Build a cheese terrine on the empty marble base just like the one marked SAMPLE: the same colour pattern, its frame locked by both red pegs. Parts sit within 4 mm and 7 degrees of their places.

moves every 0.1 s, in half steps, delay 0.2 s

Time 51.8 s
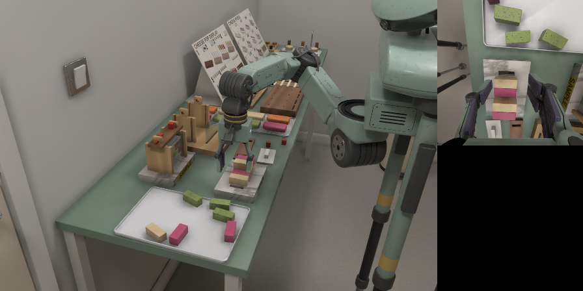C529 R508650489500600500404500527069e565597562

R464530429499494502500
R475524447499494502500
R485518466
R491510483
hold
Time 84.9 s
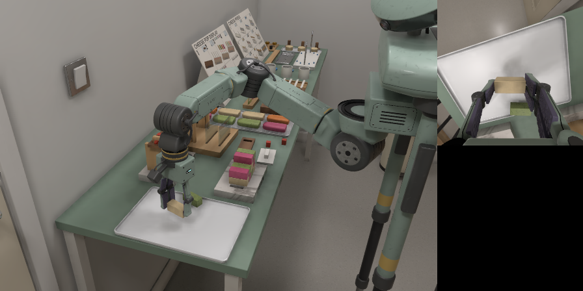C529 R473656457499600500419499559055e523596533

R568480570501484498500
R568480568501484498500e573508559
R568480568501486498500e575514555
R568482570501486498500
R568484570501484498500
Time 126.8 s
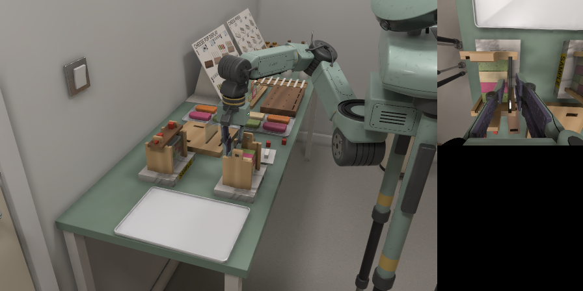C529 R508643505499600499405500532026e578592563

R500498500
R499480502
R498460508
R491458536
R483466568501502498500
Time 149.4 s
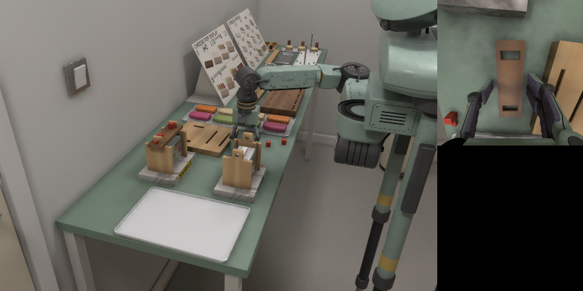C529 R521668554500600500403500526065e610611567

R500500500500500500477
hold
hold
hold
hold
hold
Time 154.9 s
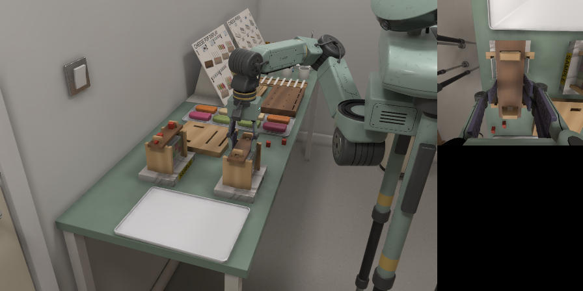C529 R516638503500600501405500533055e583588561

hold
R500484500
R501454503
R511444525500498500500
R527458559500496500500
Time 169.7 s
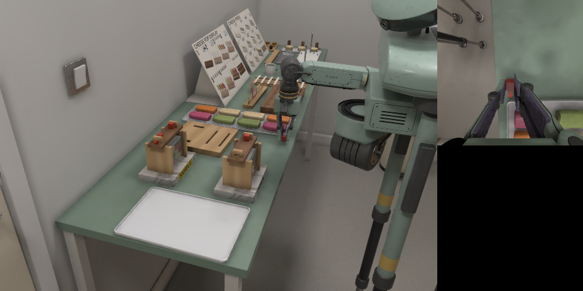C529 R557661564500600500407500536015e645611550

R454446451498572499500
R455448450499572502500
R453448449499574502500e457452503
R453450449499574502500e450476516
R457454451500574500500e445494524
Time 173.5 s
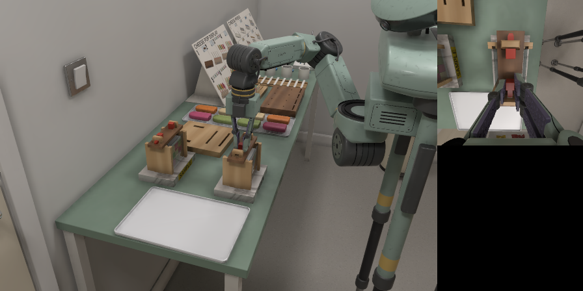C529 R514634498500600500595500468015e580585559

R498502495
R499502497
hold
hold
R500502500502502501510
R500502500502502501508
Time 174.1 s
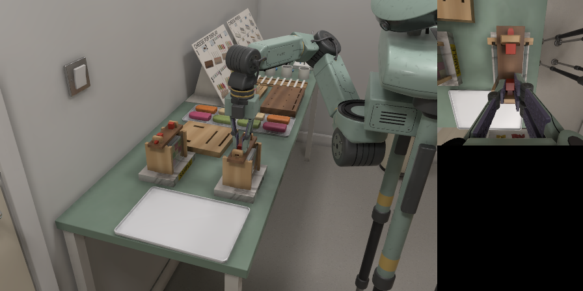C529 R514634497500600500595500468015e578584559

R500500500500500500500
R500500500
R501500503
R503500511
R507500520
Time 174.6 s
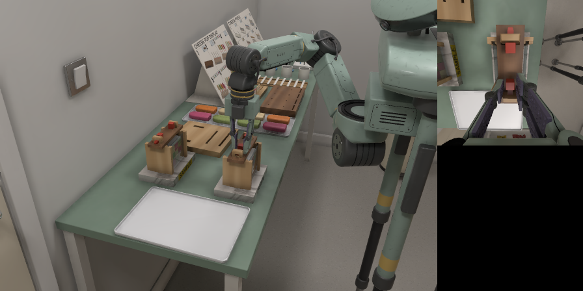C529 R514634497500600501595500468024e578584559

R508500523
R509500521
R518500508
R527500497
R521500487
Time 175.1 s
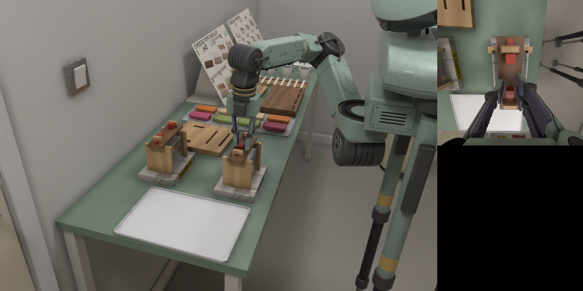C529 R516634502500600500595500468024e584586560

R505500482e491498500
R495500481
R494500483
R495500484
R495500488
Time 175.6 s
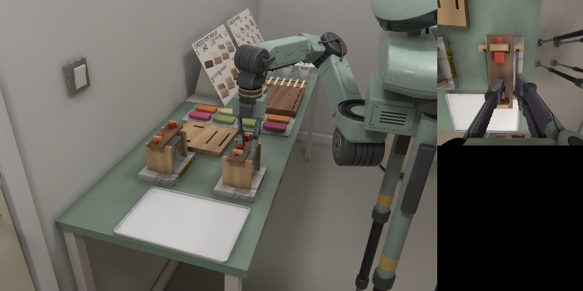C529 R519634498500600501595500468024e582584560

R497500494
hold
hold
R501490503
R502480505
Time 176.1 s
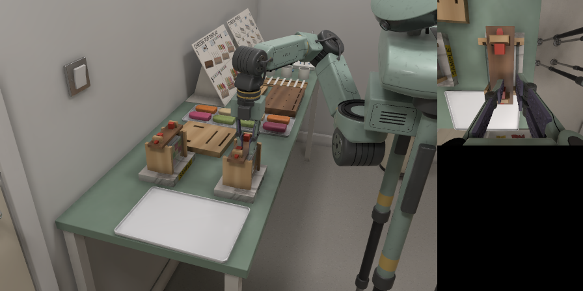C529 R518634496500600501595500468024e581584559

R503466511
R506456515
R507460513
R504474509
R500488504500500500500
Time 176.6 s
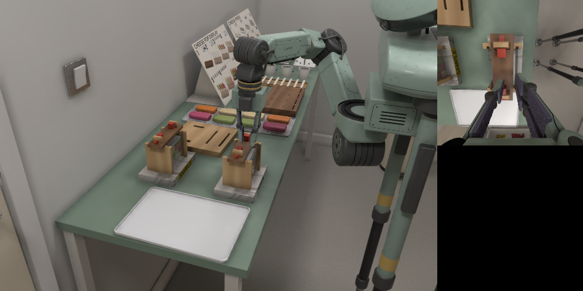C529 R519627498500600500595500468023e583582558

hold
R500500500
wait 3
R495490484500500500540e484494496
R490478465500500500540
R483466440500500500540
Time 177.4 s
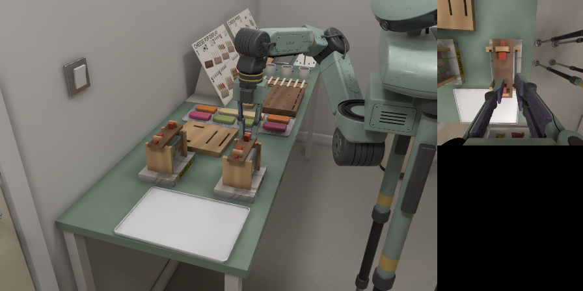C529 R519624499500600500595500468024e584581558

R479454422500500500540
R478450412500500500540e426462456
R477450414499500502540e409488463
R481462432497500501540e420500471
R487474454498500499540e444502478
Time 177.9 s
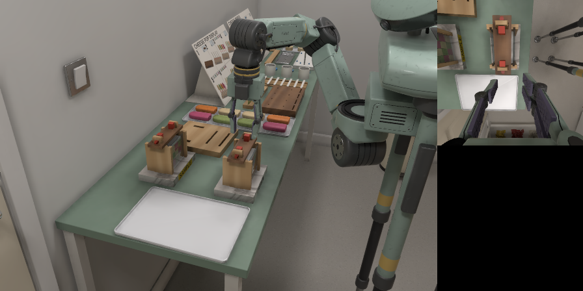C529 R514612480500600501595500468057e566571547

R496488479500500500540e472504489
R499496493500500500540e490502497
R500500500500500500532
hold
hold
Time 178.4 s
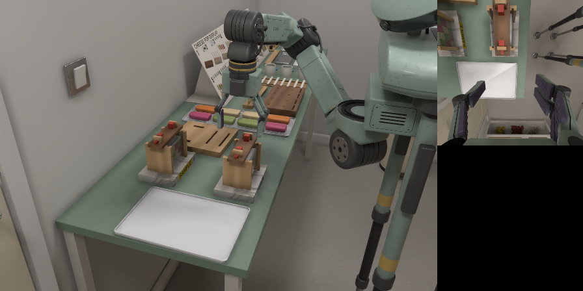C529 R512607471500600500595500468101e558571544

hold
hold
hold
hold
hold
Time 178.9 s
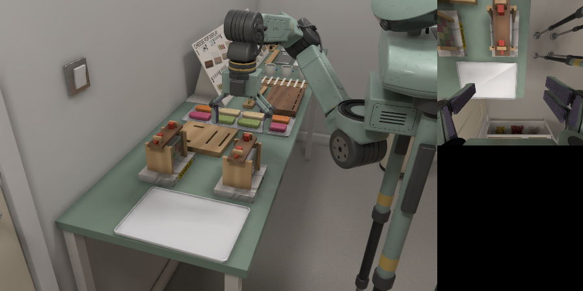C529 R512608471500600501595500468120e558571544

hold
hold
hold
hold
hold
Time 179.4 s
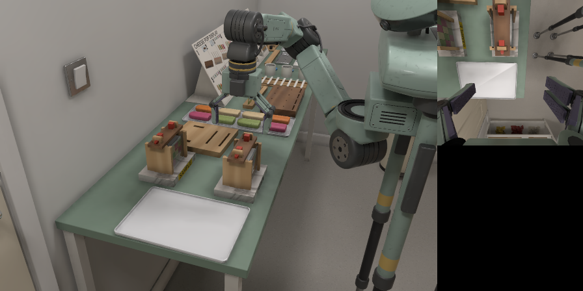C529 R512608471500600500595500468120e558571544

done
